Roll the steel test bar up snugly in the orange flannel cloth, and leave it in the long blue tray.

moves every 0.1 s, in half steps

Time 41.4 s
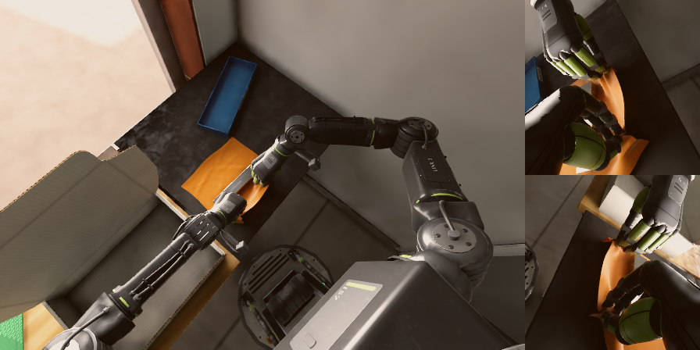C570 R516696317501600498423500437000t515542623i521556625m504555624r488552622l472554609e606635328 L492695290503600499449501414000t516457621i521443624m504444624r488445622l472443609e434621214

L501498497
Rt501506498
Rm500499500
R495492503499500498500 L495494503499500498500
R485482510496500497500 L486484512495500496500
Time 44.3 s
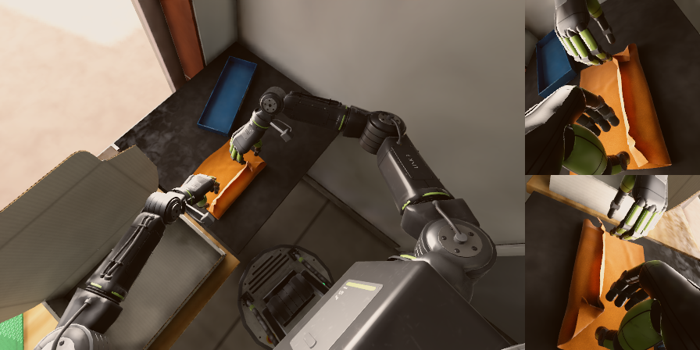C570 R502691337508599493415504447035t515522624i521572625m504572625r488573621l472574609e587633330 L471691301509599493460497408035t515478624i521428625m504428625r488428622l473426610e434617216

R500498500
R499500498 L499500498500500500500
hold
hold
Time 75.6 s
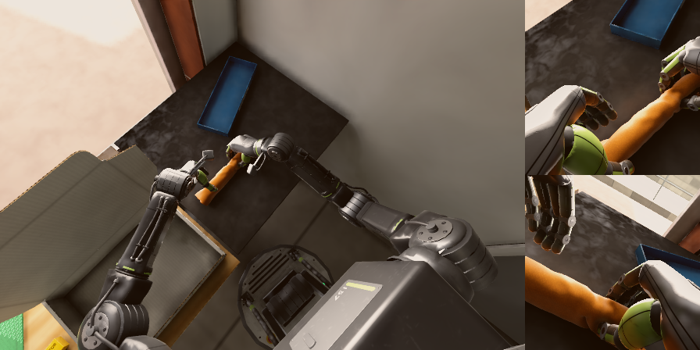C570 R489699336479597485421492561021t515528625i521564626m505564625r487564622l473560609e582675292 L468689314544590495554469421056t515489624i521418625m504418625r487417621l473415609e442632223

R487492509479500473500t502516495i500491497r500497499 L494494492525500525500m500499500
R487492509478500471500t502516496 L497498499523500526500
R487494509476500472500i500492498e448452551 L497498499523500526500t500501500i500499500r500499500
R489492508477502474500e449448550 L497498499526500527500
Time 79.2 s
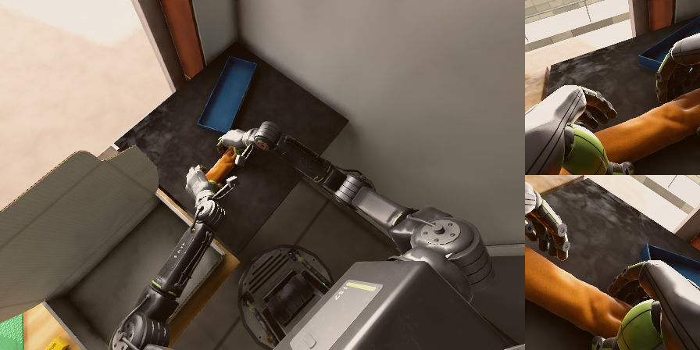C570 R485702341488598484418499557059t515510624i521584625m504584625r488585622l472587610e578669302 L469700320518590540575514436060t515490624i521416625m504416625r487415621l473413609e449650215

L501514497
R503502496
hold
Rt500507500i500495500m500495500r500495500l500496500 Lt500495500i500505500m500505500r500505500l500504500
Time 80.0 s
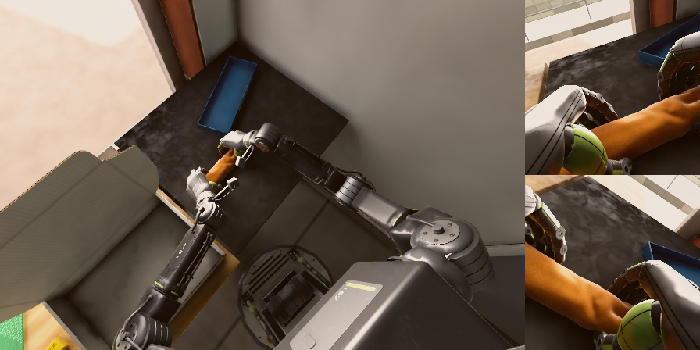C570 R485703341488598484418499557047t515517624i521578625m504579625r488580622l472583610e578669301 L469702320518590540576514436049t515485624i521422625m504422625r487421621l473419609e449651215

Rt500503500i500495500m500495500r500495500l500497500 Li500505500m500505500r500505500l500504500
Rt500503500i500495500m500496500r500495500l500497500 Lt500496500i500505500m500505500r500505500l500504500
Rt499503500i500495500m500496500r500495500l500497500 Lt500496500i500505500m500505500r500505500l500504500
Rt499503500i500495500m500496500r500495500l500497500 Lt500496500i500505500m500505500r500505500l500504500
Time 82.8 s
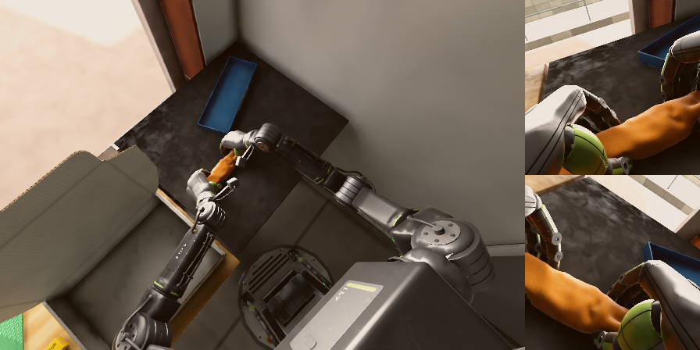C570 R485703341488598484418499557035t515516625i521566625m504566626r487566622l473560609e578669301 L469702320518590540575514436036t516486625i520434626m504436626r488437622l472439609e449651215

Li500520494
Ri499483495l500499500
hold
Lt502459488i499521493m501513495
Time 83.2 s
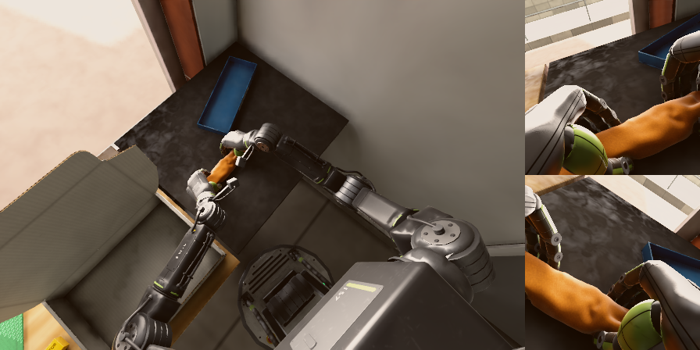C570 R485703341488598484418499557035t515516625i521566625m504566626r487566622l472559609e578669301 L469702320518590540575514436036t516486625i521434626m504436626r488437622l472439609e449651215

hold
Ri500482494m501484495
Rt503540488
hold
R501498497l500499500 L499494498
R501486497 L499484498e493488504
R501470497 L498468501
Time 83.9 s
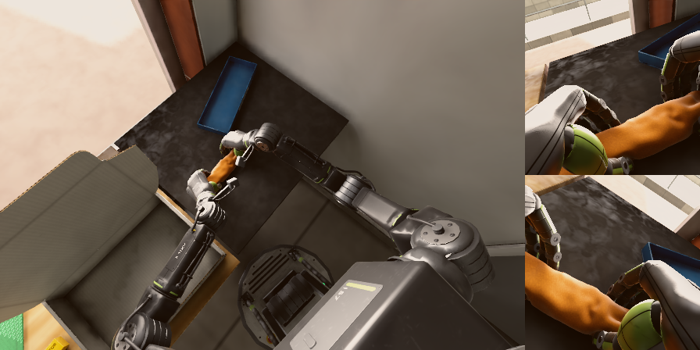C570 R485702341488598484418499557035t516516625i522565625m504565627r487566622l472558609e578669301 L469701320518590540575514436036t516486625i521435626m504436626r488437622l472439609e449650215

R501448497 L498446501
R498436501 L496434502
R492430511 L492430511t503458488
R482440530 L482436530i500521493
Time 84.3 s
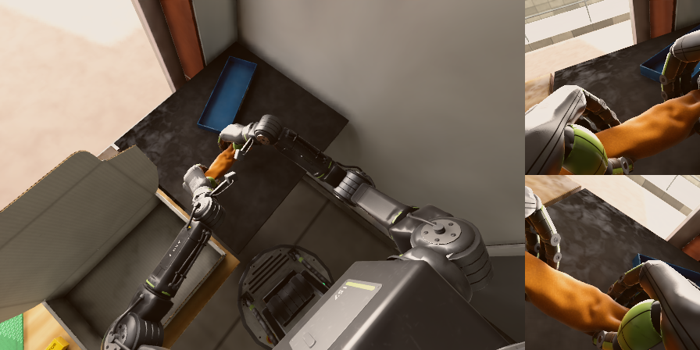C570 R484693341488598484418499557035t516516625i522565626m504566627r487566622l472558609e576666305 L468692321518590540575514436036t516486625i521435626m504436626r488437622l472439609e446646216

R469462553 L467458554e503466544
R459484567 L458478570m500513495e514470552
R456492575 L455488576e524476557
R461492566m500484494 L460490569m500514495e527478554
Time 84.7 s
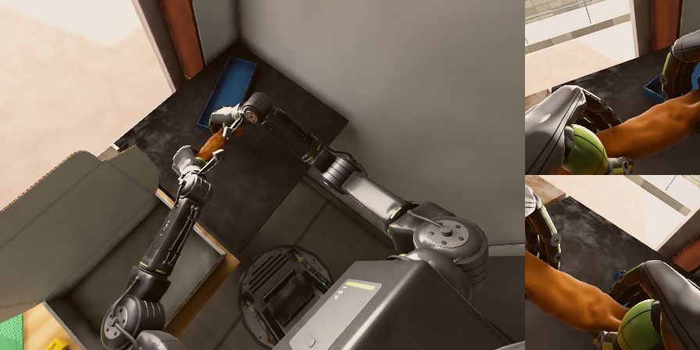C570 R476687356488598484418500557035t516516625i522565626m504566627r487565622l472558609e565657311 L459686335518590540575513436035t516486625i522435626m504436626r488437622l472439609e449640226

R472492549 L471488552e525482546
R481490528 L482488530e519488531
R493492508 L494490510t502457487i498522492
R499492498
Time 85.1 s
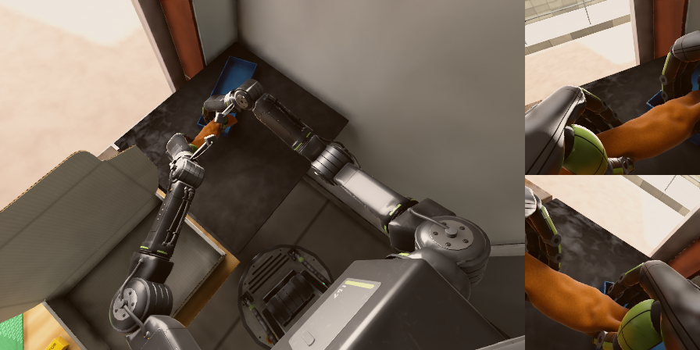C570 R471687364488598484418499557035t515516625i522565626m503566627r487565622l472558609e558650314 L455686344518590540575514436035t516486625i522435627m504436627r488438622l472439609e452637233

L501492497
hold
hold
Ri499481494
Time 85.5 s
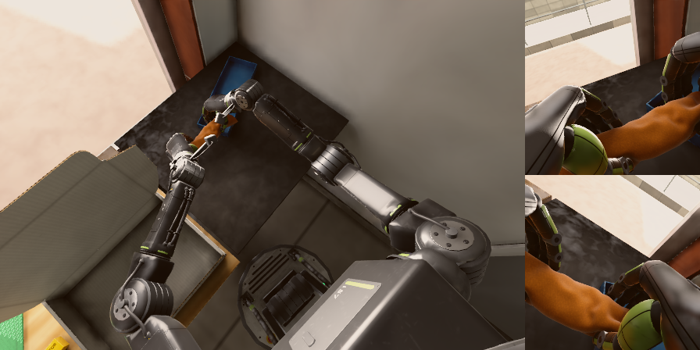C570 R471687364488598485418499557035t515516625i522566626m503566627r487565622l472558609e558650314 L455686344518590540575514436035t516486625i523436626m504437627r488438622l472439609e452637233

B501499500
B504493503
Rt503541488m502483494l500499500 B510482508
B517470513
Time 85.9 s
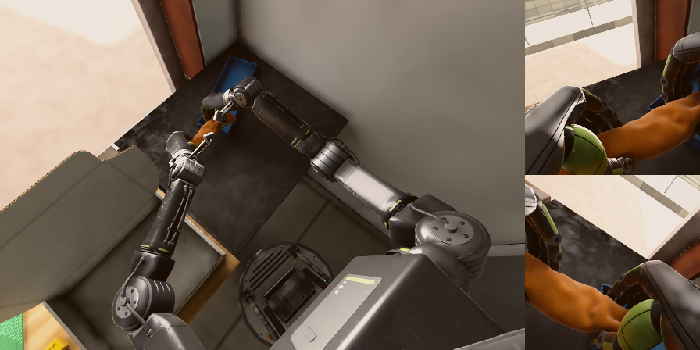C570 R470686367488598485417499556035t515516625i522566626m504566628r487565622l472557609e558650318 L454685346517590541577514437035t516486625i523436626m504437627r488438622l472439609e453637235

Rt503541487 Lm501514494 B523460517
Rt503542487i498480493m501482493l500499500 B528453520
R503496501498500501500 Lt503456487 B530449521
B530447522
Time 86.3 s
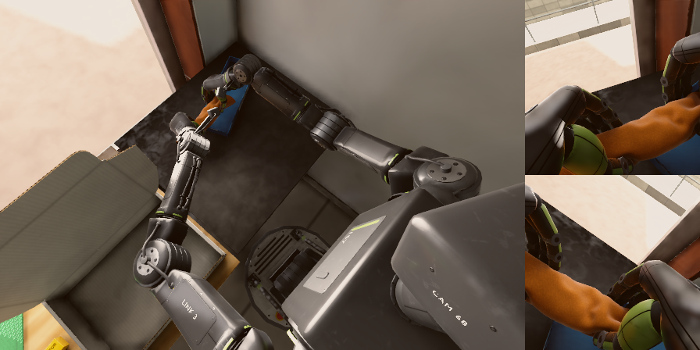C570 R469687387489598483414499551035t515516625i521565626m504565628r487566622l472556609e559650339 L454686365515590541580514442035t516486625i523436626m504437627r488438622l472439609e459637251

Rm500482493 B529449522
B526455520
B522463516
R500492491 B516473512
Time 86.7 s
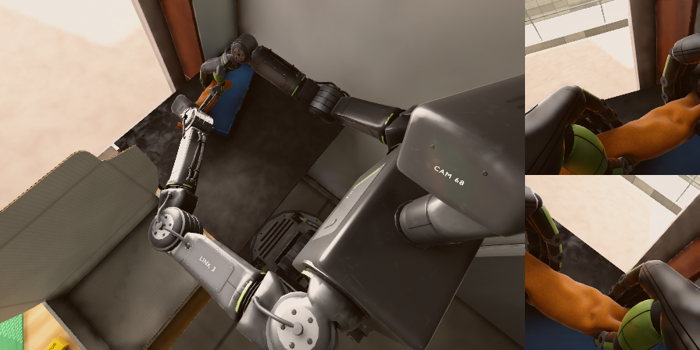C570 R466687402490598482411499546034t514516625i520565626m503565628r487565622l472556609e559650361 L453686380512590542583514446035t516486625i523436626m504437627r488438622l472439609e464637267

B510484507
hold
hold
hold
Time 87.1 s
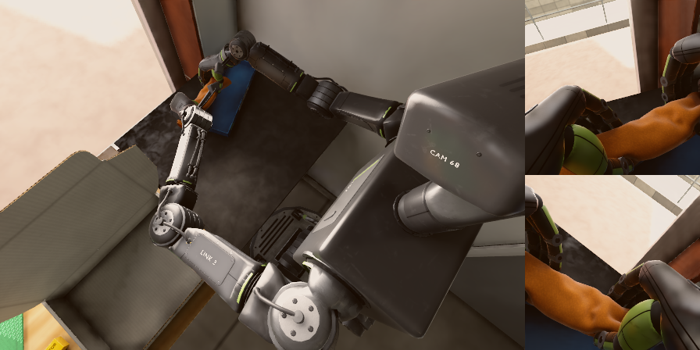C570 R465687403490598483411499545034t514516625i520565626m503565628r487565622l472556609e559650366 L452685380512590543584514447035t516486625i523436626m504437627r488437622l472439609e464637270

hold
hold
hold
hold
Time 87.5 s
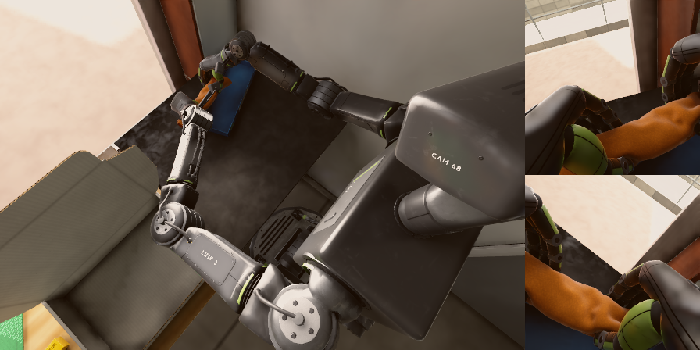C570 R465687404490598482411499545035t514516625i520565626m503565628r487565622l472556609e559650366 L452686381512590542584514447035t516486625i523436626m504437627r488437622l472439609e465637271

hold
hold
hold
hold
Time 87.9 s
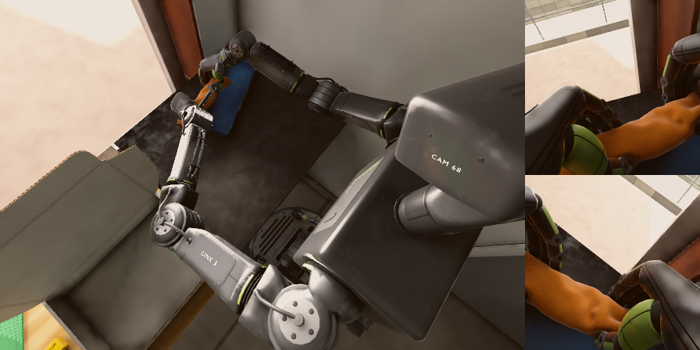C570 R465687403490598482411499545034t514516625i520565626m503566628r487565622l472556609e559650366 L452685381512590542584514447035t516486625i523436626m504437627r488437622l472439609e465637271

hold
hold
R512492505500496500500 L514494504500496500500
R522492516500492500500 L529494512500492500500
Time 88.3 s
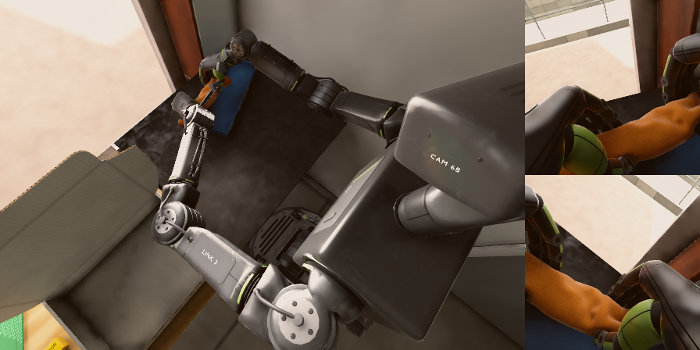C570 R467687405491598482410499543035t514516625i520565626m503566628r487565622l472556609e559650367 L454686382511590543585514449035t516486625i523436626m504437627r488437622l472439609e466637271

R533494528500488500500 L545492521500486500500
R542492536500484500500 L558492528500482500500
R547492541500482500500 L564494531501482502500
R543492538500484500500 L560494531501482502500e548490556
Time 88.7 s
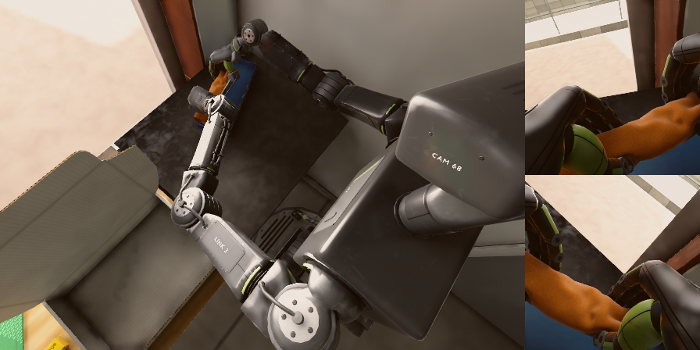C570 R475687413493598481405499531034t514516625i520565626m503566628r487565622l472556609e562647371 L465686389506590544590514459035t516486625i523436626m504437627r488437622l472439609e474639280

R533494528500488500500l500499500 L548494522500484500500e538478550
R523492517500490500500 L533492514500488500500e531484536
R512492505 L515494503e520494521
L505494497e509498509
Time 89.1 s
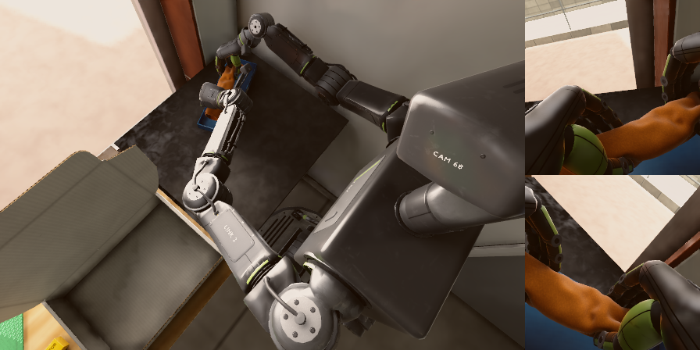C570 R479687418494598480403499526034t514516625i520565626m503566628r487566622l472555609e563644374 L471685393503590544593514466035t516486625i523436626m504437627r488437622l472439609e480637287

hold
R502494495
R503494496
hold
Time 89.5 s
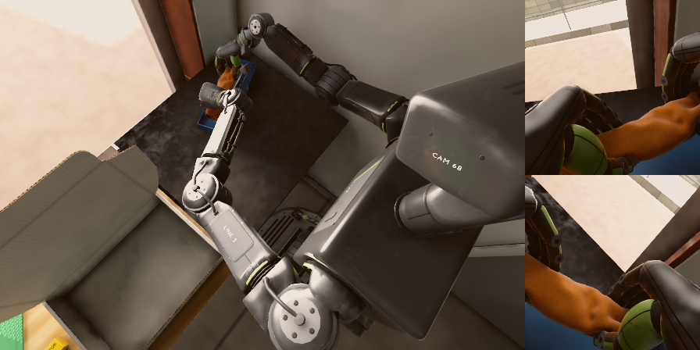C570 R479687417494598481403499526035t514516625i520565626m503566628r487566622l472555609e564644374 L471686393503590544593514466035t516486625i523436626m504437627r488437622l472439609e480637287

hold
hold
hold
hold
hold
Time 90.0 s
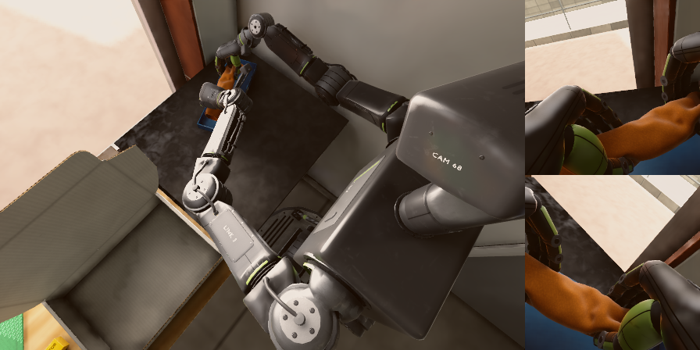C570 R479687417494598481403499526035t514516625i520565626m503566628r487566622l472555609e564644374 L471686393503590544593514465035t516486625i523436626m504436627r488437622l472439609e480637287

hold
hold
hold
hold
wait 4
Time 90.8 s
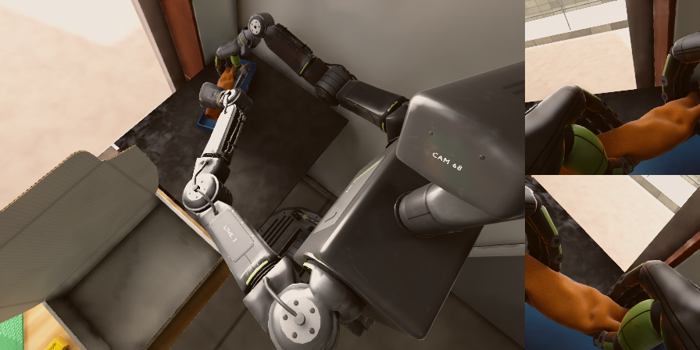C570 R479687417494598481403499526034t514516625i520565626m503566628r487566622l472555609e564644374 L471686393503590544593514465035t516486625i523436626m504437627r488437622l472439609e480637287

hold
hold
hold
hold
R504508498 L501508497
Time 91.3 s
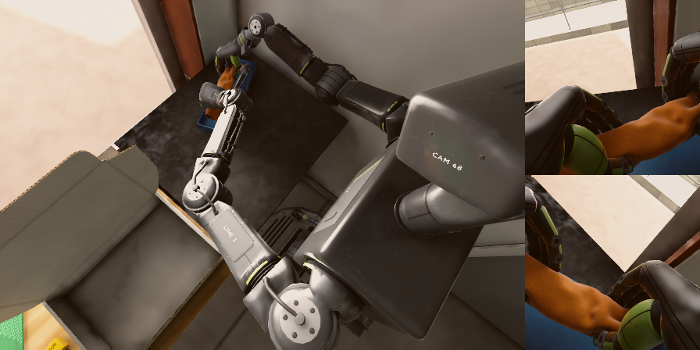C570 R479687417494598481403499526034t514516625i520565626m503566628r487565622l472555609e564644374 L471686393503590544593514465035t516486625i523436626m504436627r488437622l472439609e480637287

R504522500i500480493 L503522501
R504532500 L504532500
R506532499 L506532499
R512530496 L512528496
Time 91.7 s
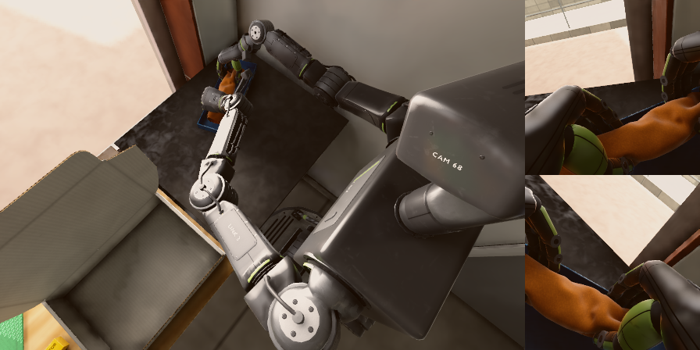C570 R480694418494598480403499526034t515516625i521565626m503566628r487565622l472555609e563645373 L472693394503590544593514465035t516486625i523436626m504436627r488437622l472439609e484640288

R516524492 L514520492
R518518491 L518518491
R518516491 L518516491
R514512492 L514512492
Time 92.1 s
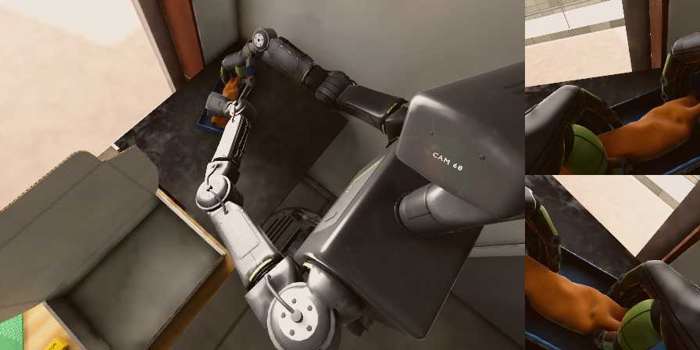C570 R483700418494598481403499526034t515517625i521565626m503566628r487565622l472555609e565648372 L475699393503590544593514465035t516486625i523436626m504436627r488437622l472439609e486643288

R511510492 L510508493
R508510494500500500500 L506508494
hold
hold
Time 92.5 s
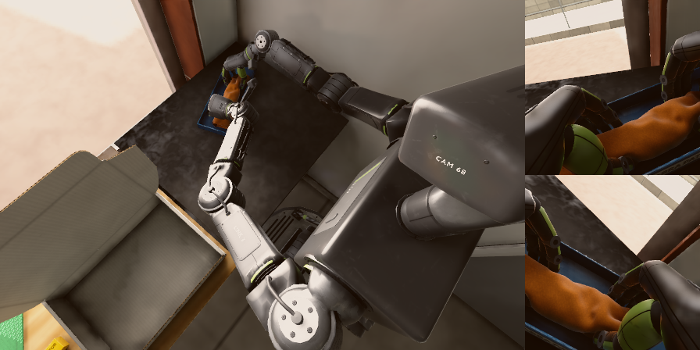C570 R484700417493598481403499526034t515517625i521565626m503566628r487565622l472555609e566649372 L476699392503589545593515465035t516486625i523436626m504436627r488437622l472439609e487643288

hold
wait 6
R504510495t503538488i499481494 L501506497t501461489i497520493
Rt503533491i499487496m501489496r500500499l499506501 Lt501465491i498514495m500508496r500500499l500497500
Rt501514497i500502499m501504499r500505500l499517501 Lt500484498i499498499m500495498r500490500l499488501
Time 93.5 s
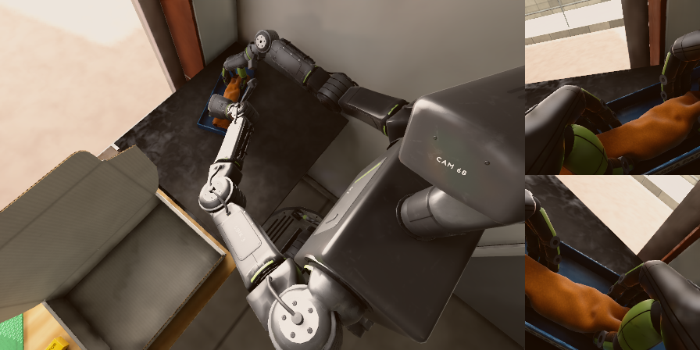C570 R484701417494598481403499526034t515517625i521565626m503566628r487566622l472556609e566649372 L476700393503589545593514465035t516485625i521435626m503436627r488437622l472438609e487644288

Rt500499499i500512499m501510498r500513500l500522501 Lt499499499i500487499m501486498r500484500l499485501
Rt500495500i500514499m501514497r500514500l500517500 Lt498503499i500488499m501485498r500486500l500483500
Rt500492500i500512499m501512496r500511499l501511499 Lt498506500i500488499m501488499r500490500l501489499
Rt500493500i500505500m500506498r500504500l501507499 Lt499505500i500494500m500495500r500496500
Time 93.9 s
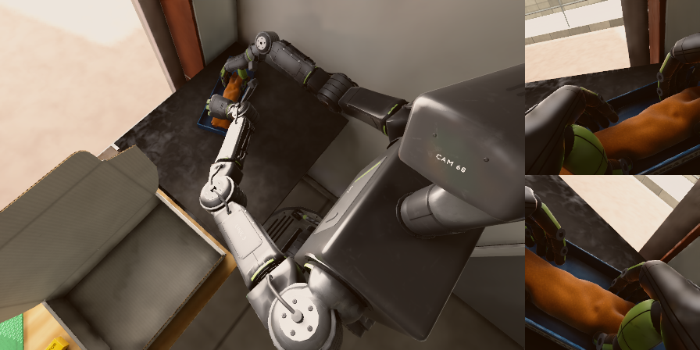C570 R485702417494598480403499526051t515514624i521580625m504580625r487580622l471579610e566649371 L476701393503590544593514465050t515486624i521421626m504420625r487421622l472419610e488644288

Rt500498500m500501500 Lt500502500i500498500
R502494495r500501500l501503499 Lr500499500l500498500
R503486496 L500486496
R503474496t500498500i500502500m500502500r500503500l500503500 L501474497t500503500i500498500m500498500r500497500l500497500e489484501
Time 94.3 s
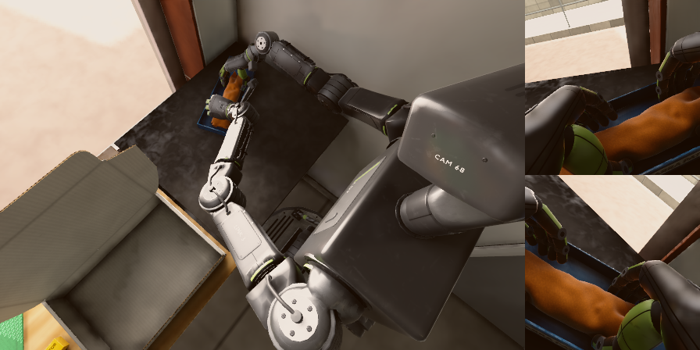C570 R485701417494598481403499526054t515512624i521581625m504581625r487582622l473583609e567650371 L476700392503590544593514466054t515487624i521419626m504419625r487419622l472416609e487644288

R503456496 L503456496
R504442495t500496500i500504500m500504500r500504500l500504500 L504442495t500504500i500496500m500496500r500496500l500497500
R511432494m500503500l500502500 L508434494t500503500
R516428492t500496500i500504500m500504500r500504500l500503500 L514430492t500504500i500496500m500496500r500496500l500497500
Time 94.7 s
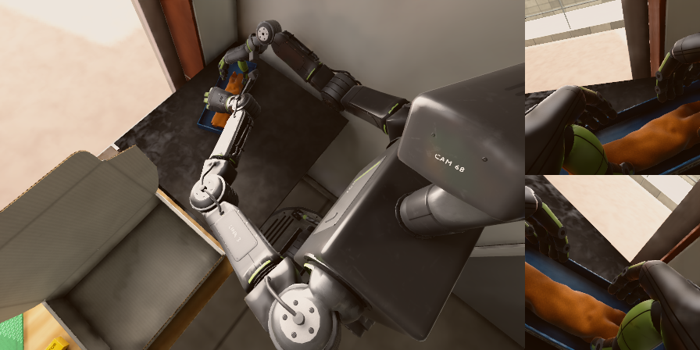C570 R486690417494598481403499526061t515509624i521585625m504585625r487586622l472588609e570649373 L477689392503590544593514466061t515491624i521415626m504415625r487415622l472413609e482639288

R522426490i500503500m500503500l501500500 L522424490t500504500i500497500m500497500r500497500l501499500e476458506
R526426489t500496500i500504500m500504500r500503500l500502500 L526426489t500504500i500496500m500496500r500496500l500498499e475448509
R524438489l500502499 L521438489l500498499e486462508
R518452491 L518454491
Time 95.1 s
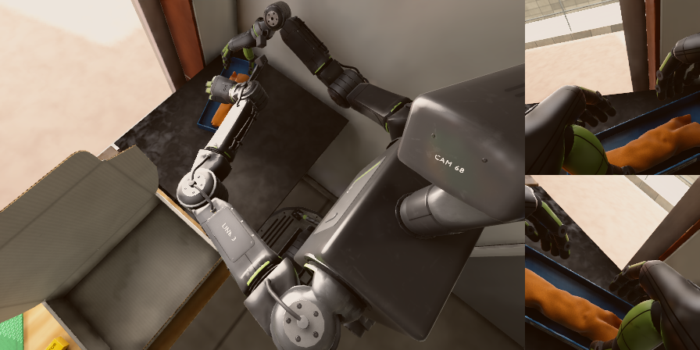C570 R491675415493598481403499526069t515505624i521589625m504589625r487589622l473590609e575648376 L482674391502590544593514466069t515495624i521411626m504411625r487411622l473410609e478631288

R510472493 L511474494l500500501
Rl500501500
L501496497l500499500
hold
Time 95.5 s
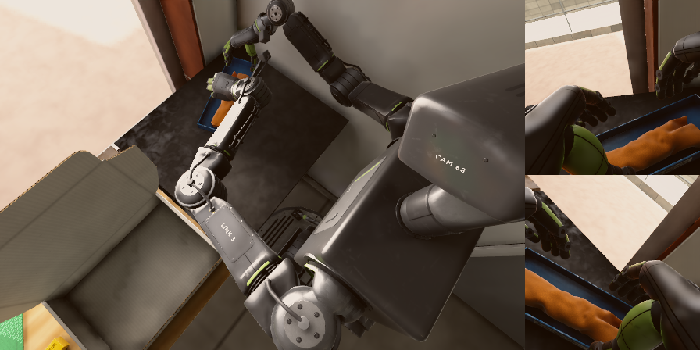C570 R492672415494598481403499526070t515504624i521589625m504589625r487590622l472592608e576648376 L483671390503590544593514466070t515496624i521411626m504411625r487410622l473411609e477630289

hold
Ll500499500
hold
hold
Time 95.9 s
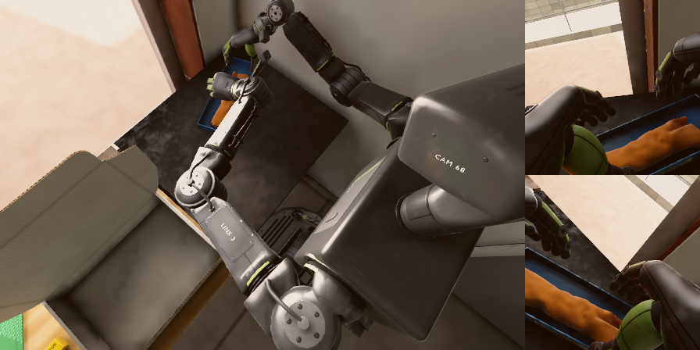C570 R492672415494598480403499526070t515504624i521589625m504589625r487590622l472592608e576648376 L484670390503590544593514466070t515496624i521411626m504411625r487410622l473408608e477630289

hold
hold
hold
hold
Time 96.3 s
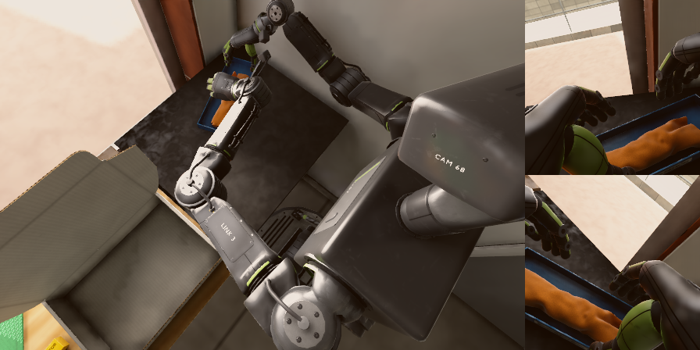C570 R492672415494598480403499526070t515504624i521589625m504589625r487590622l472592608e576648376 L483670390503590544593514466070t515496624i521411626m504411625r487410622l473408608e477630289

done
